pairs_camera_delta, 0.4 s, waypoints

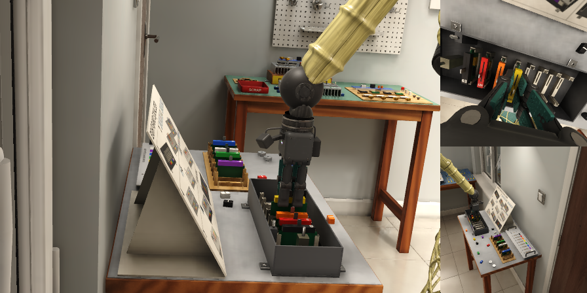R 146 105 1266, -7 96 28, -8 -28 96, 11. Camera 517, 7 -96 -28

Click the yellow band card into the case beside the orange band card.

position x=-1 y=+31 z=+10 rotation rx=-0.2 ry=-0.1 rz=+0.2 grip=-11
